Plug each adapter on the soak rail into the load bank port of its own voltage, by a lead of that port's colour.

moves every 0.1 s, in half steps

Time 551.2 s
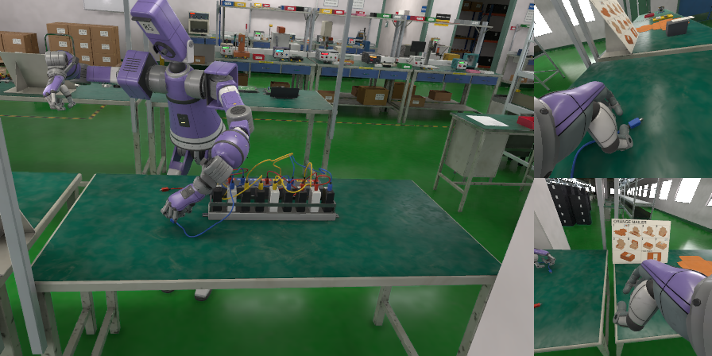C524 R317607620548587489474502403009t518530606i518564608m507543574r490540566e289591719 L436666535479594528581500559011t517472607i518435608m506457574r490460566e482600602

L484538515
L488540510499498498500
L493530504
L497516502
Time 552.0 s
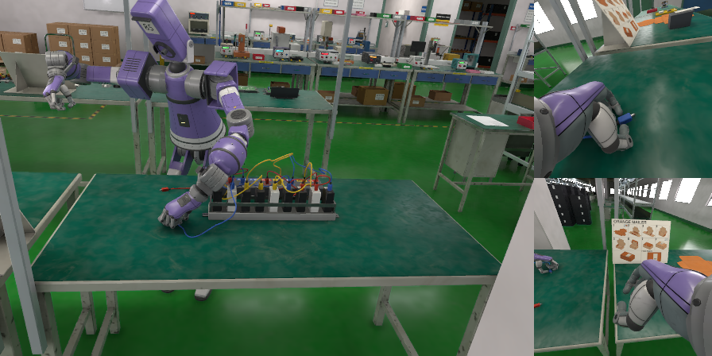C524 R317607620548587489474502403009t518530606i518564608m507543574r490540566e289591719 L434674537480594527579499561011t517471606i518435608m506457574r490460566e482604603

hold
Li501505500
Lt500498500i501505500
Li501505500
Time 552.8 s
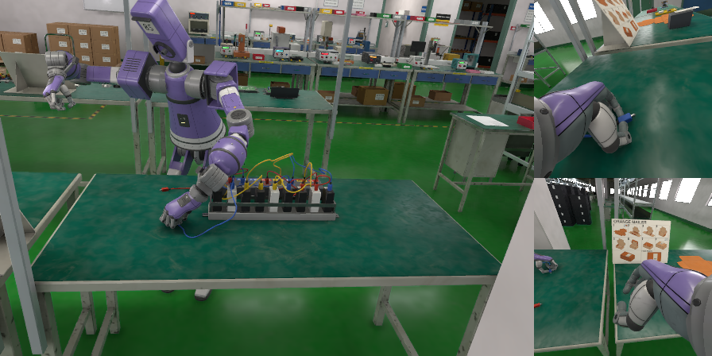C524 R317607620548587489474502403009t518530606i518564608m507543574r490540566e289591719 L434674537480594527579499561002t518466606i519443607m506457573r490460564e482604603

Lt501487493i502512492m500500497r500500497
Lt501492496i502508496m500500497r500500497
Lt501495497i500507496m500500497
L500500500i497507496m500500497r500499497
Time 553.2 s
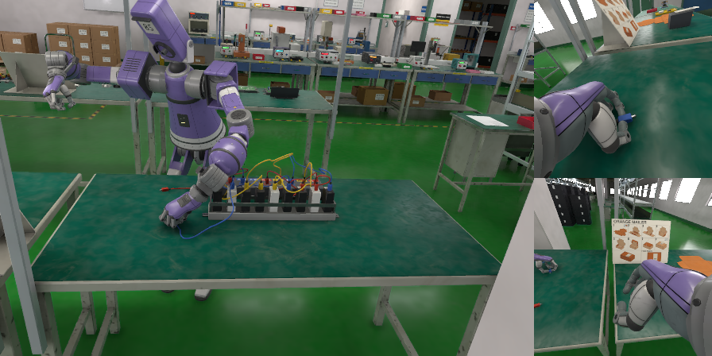C524 R317607620548587489474502403009t518530606i518564608m507543574r490540566e289591719 L434674537480594527579499561001t517465605i521443608m506456569r490459561e482604603

Li499507496m500500497r500499497
hold
Lm500500497r500499498
Lr500499498
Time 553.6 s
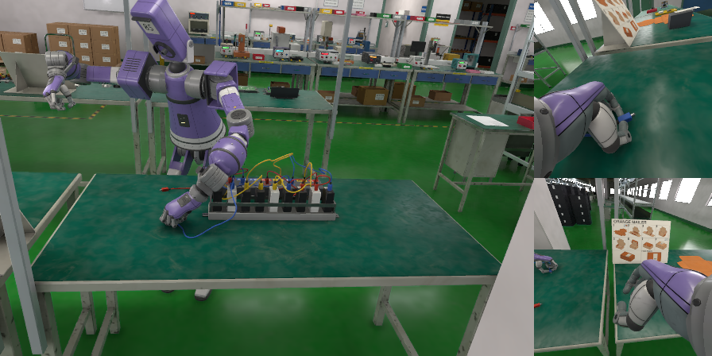C524 R317607620548587489474502403009t518530606i518564608m507543574r490540566e289591719 L434674537480594527579499561001t518466606i519442608m506456565r490458557e482604603

Lm500499498
Lm500499498r500499499
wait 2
L500496500496502501500
L501488502488504500500
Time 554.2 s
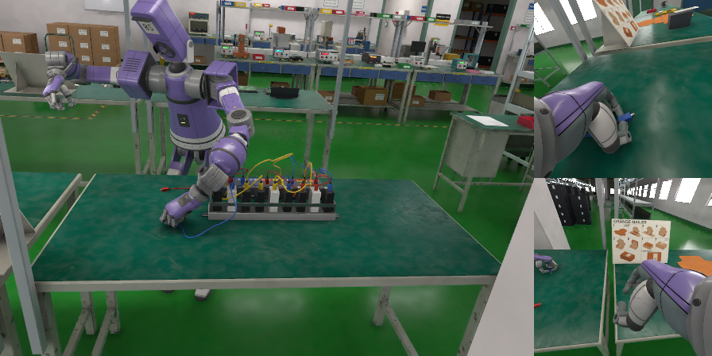C524 R317607620548587489474502403009t518530606i518564608m507543574r490540566e289591719 L434674537480594526580500560002t518466606i519442608m506455563r490457556e483603603

L499476503479506502500
L499468503472508501500e549472516
L499464506468510499500
L499460506467512500500
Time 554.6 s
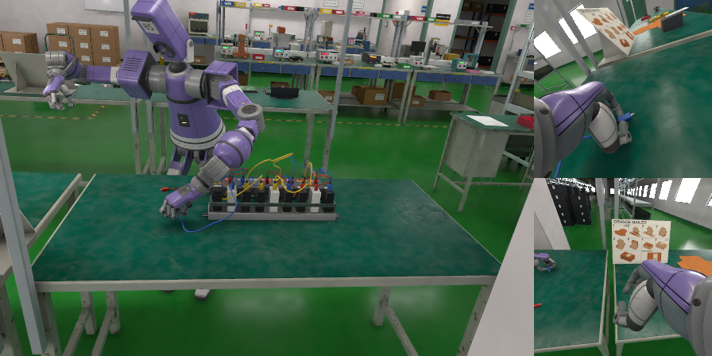C524 R317606620548587489474501403009t518530606i518564608m507543574r490540566e289590719 L434667537481598508583512554002t518466606i519442608m506455563r490457556e493598606

L501458504465512501500
L502456503462510501500
L502458506464510500500
L502460506465510501500
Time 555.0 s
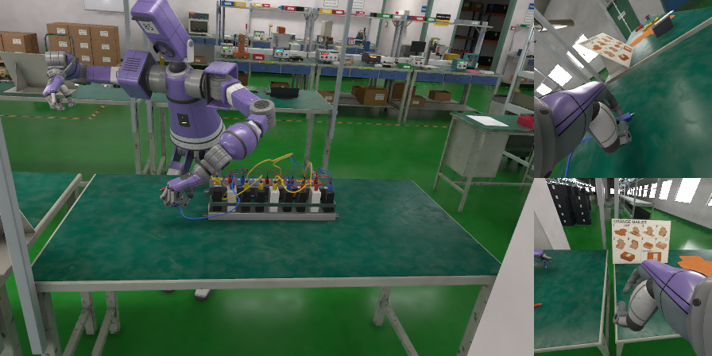C524 R317607620548587489474502403009t518530606i518564608m507543574r490540566e289590719 L434658537481597483587525542002t518466606i519442608m506455563r490457556e503595612

L502458503464510500500
L505458504464508500500
L508458504465508501500
L511458505462508501500
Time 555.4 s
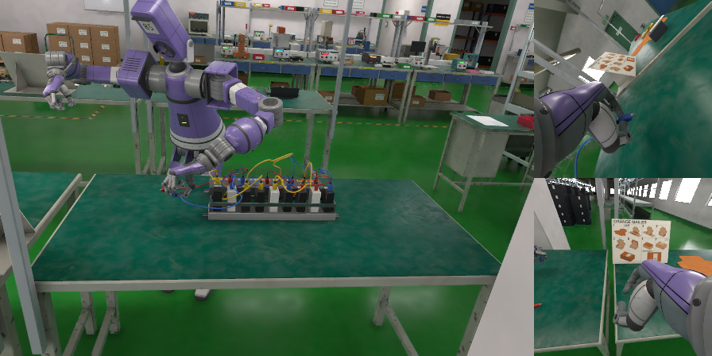C524 R317607620548587489474502403009t518530606i518564608m507543574r490540566e289590719 L435649537479588459590535528002t518466606i519442608m506455563r490457556e511594618

L511456505462508501500
L512458504464508500500
L515458505464506500500
L519456504462506501500t500494497i502508495
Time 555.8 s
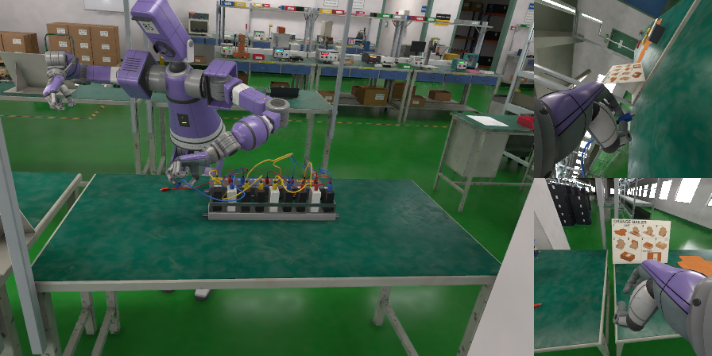C524 R317607620548587489474502403009t518530606i518564608m507543574r490540566e289590719 L438638537476573436591540512002t518466606i519442608m506455563r490457556e517596625

L525456505465506501500t500495497
L528456506465504501500t500494497
L532452505462504501500t500492496i501510494
L539450505461504499500t500490495i501511493e517530541
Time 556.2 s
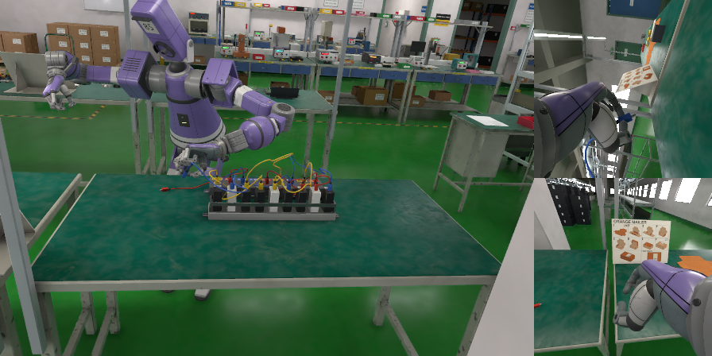C524 R317607620548587489474502403009t518530606i518564608m507543574r490540566e289590719 L444627538473553420591542497002t518466606i519443608m506455563r490457556e522603634

L547452505461502499500t501488493i502513491
L550452508461502499500t501486492i503515490
L560452511462500501500t502484491i504516489e504556550
L566452514464498500500e495570551
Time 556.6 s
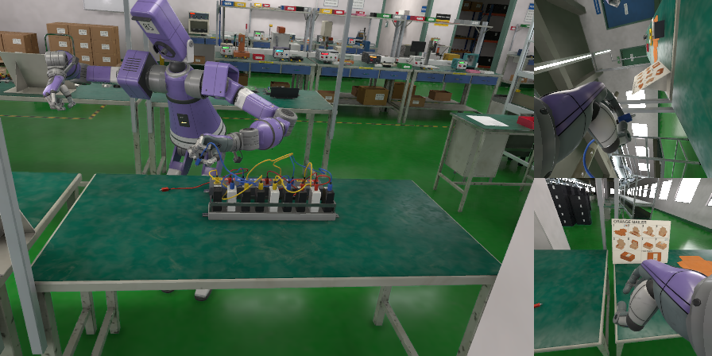C524 R317607620548587489474502403009t518530606i518564608m507543574r490540566e289590719 L455615540471528409590539484002t518466606i519443608m506455563r490457556e524611644

L574458521466496499500t502482490i504519488e487576554
L581460528466494499500e479580555
L587468541469490496500e473576561
L586476551474486493500e478560565
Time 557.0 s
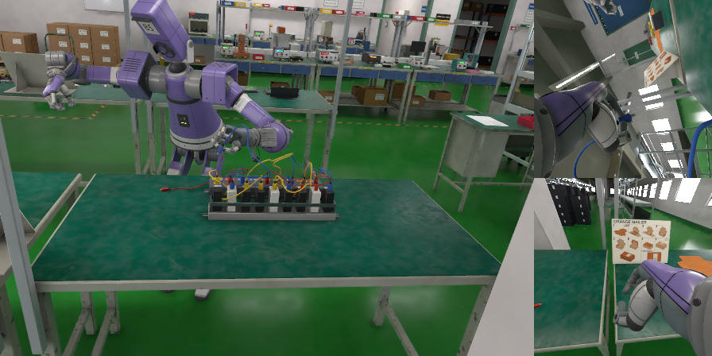C524 R317606620548587489474502403009t518530606i518564608m507543574r490540566e289591719 L472606546475506403592533478002t518466606i518443608m506455563r490457556e521627656

L579488563480484492500e489536574
L575496570488484489500
L569504579497482488500
L558514581505480485500
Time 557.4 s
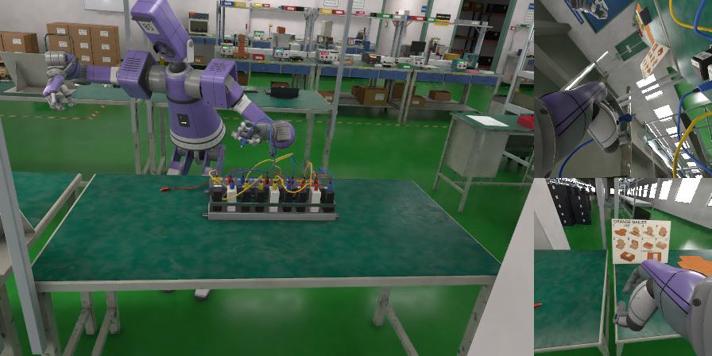C524 R317607620548587489474502403009t518530606i518564608m507543574r490540566e289590719 L489604561487498401596524487002t518466606i518443608m506455563r490457556e519632675

L548522584511480483500e500486605
L538528583515480483500e500474605
L530536578521482481500e497464600
L524540573524484482500e493460591
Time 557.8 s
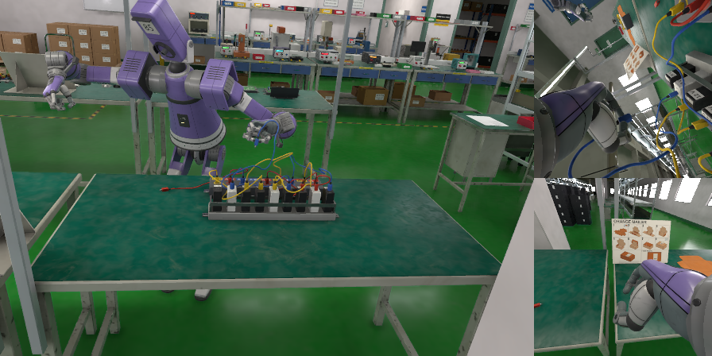C524 R317607620548587489474502403009t518530606i518564608m507543574r490540566e289591719 L499611580502510400599511503002t518466606i518443608m506455563r490457556e519627697

L519550569527484482500e489456586
L516558564525486484500t502483490i504517488m500499500e483462576
L515574559522490486500t501484491i503516489e475476567
L511586550518492491500t501488494i503512492m500499499r500500499e467494552
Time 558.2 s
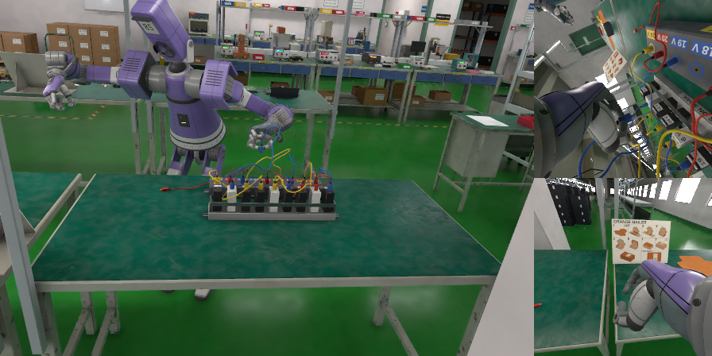C524 R317607620548587489474502403009t518530606i518564608m507543574r490540566e289591719 L503624594515526405599496515002t518466606i519443608m506455562r490457556e515620714

L504592536513496494500t500492496i502509494e466510536
L495590522508498495500t500490495i502511493e470520520
L487578509i502510494e477522508
L484560501t501489494i503512492m500501501r500500501
